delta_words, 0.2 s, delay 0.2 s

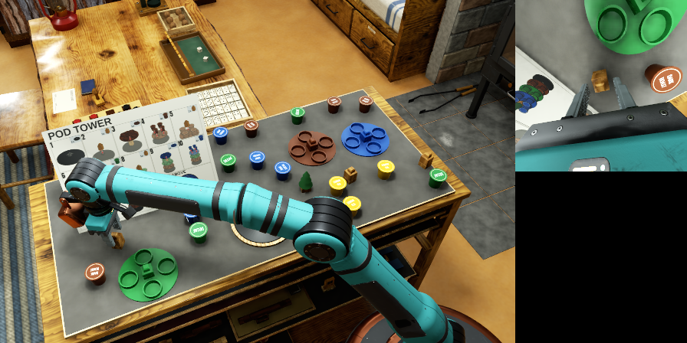R -411 1031 700, 0 100 0, -13 0 -99, 44. Camera 1097, -2 75 66, 100 2 0

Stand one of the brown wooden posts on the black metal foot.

R right 1 down 17 tipaway 0
